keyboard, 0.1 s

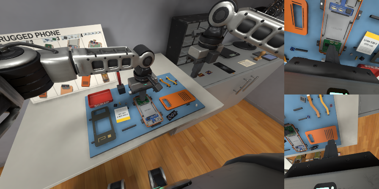R 223 265 360, 0 100 0, 91 0 40, 0. L 2 372 319, 0 100 0, -92 0 -40, 0. Base. Head -15 47. Camera 406, 0 74 68, 100 0 0

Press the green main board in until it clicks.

L> d1 f2
